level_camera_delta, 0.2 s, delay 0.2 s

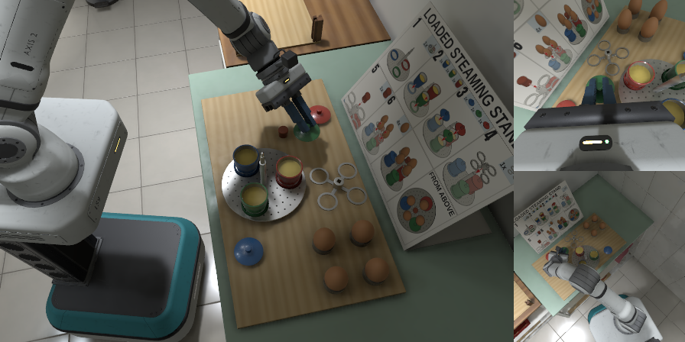R 84 671 531, 53 66 -53, -71 0 -71, 11. Camera 770, -3 85 52, 100 4 0

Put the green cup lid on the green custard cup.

R453433438500500500496
